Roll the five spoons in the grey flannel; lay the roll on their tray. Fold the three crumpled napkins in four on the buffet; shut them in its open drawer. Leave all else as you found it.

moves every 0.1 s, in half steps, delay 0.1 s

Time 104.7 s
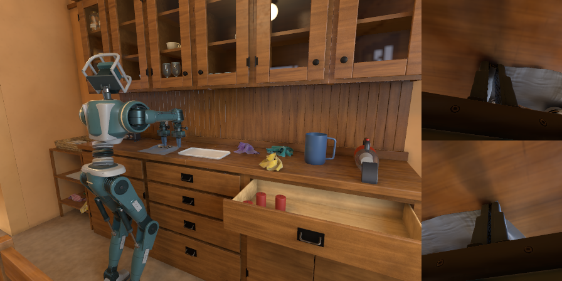C511 R432597704500600500583500444002e441527631 L397597723500600500582500443011e325533706

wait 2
R498504499 L500504500500500500500
R499498497503500499500 L498498499501500498500
R498486495504500497500 L496490498504500497500
R496476494506500496500 L496480496506500496500
R496472494507500495500 L496476494507500495500
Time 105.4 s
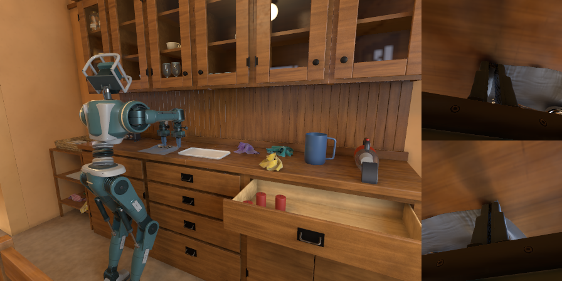C511 R431596703501600502583500444002e443526630 L397597723501600502582500443011e323532707

R496474491507500495500 L495476493507500495500
R495476488507500495500 L493480492507500495500
R491476487509500496500 L492482489510500494500
R491478487509500496500 L492482489510500494500
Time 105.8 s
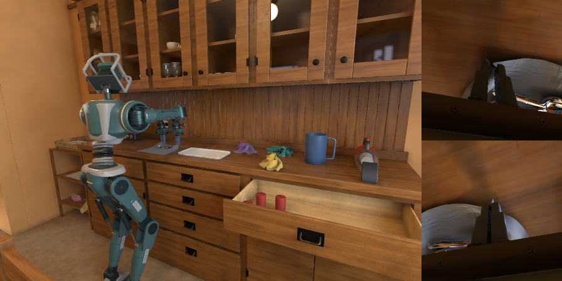C511 R430591701505600508583500444002e448522626 L396591722505600507582500443011e319530708

R492478485510500494500 L492482489510500494500
R488484483510500494500 L491486487510500494500
R488488480511500492500 L488490483510500494500
R486490479511500492500 L488490483511500492500
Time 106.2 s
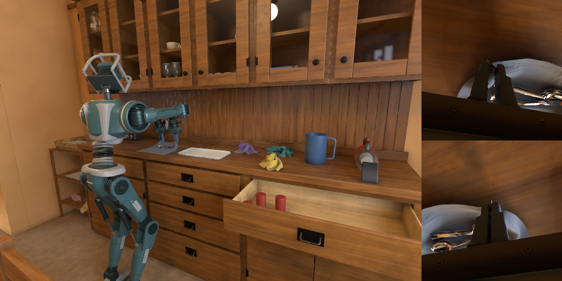C511 R428586698510598515583501444002e452518622 L394588719510598515582500443011e313528709

R486490479511500492500 L488492483511500492500
R486490479511500492500 L487492482511500492500
R488492480510500494500 L488492483510500494500e481492502
R492494485507500495500 L491494487507500495500e486488502
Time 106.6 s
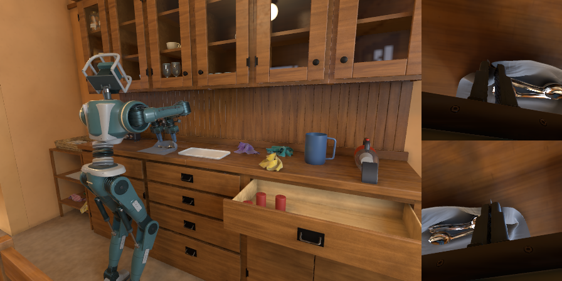C511 R425584694516596523583500444002e455514618 L391586715516596523582500443011e308527710

R494496490504500496500 L494498490506500496500e493492501
R496500496504500497500 Le496502500
hold
L500500500
